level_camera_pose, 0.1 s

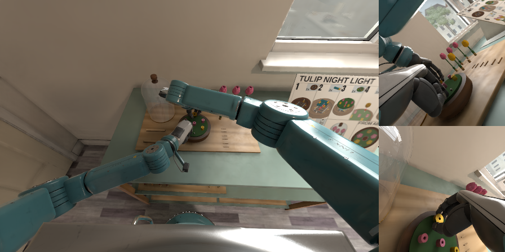R 24 484 426, 0 100 0, 67 0 74, 18, tips 15 29 124, 24 63 125, 6 63 125. L 3 494 334, 25 84 49, -37 55 -75, 0, tips 21 -44 80, 18 -43 123, 6 -43 74. Base. Camera 548, 0 80 59, 100 0 0
R506621356500600500567500574018t500500500i500500500m500500500 L501624333525584549463555425000t500500500i500500500m500500500 B500500500

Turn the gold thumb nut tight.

R506621357500600500556500583019t499499500i500502500m500502500 L500627333523585547463553424000i502510495m501500501
